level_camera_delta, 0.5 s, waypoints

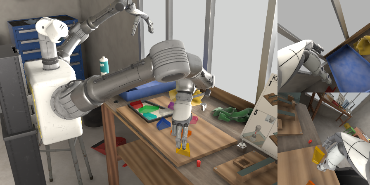R 150 617 969, -1 100 3, -33 2 -95, 68, tips 12 9 134, 26 93 136, 7 93 136, -11 44 71. L 9 356 1743, 0 100 0, -90 0 -44, 104, tips 9 10 133, 25 -112 135, 6 -113 135, -11 -113 131. Camera 688, -2 39 92, 100 4 0

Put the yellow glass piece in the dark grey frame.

R503502495499502500501t500500500i500501500m500500500r500500500 L500500500
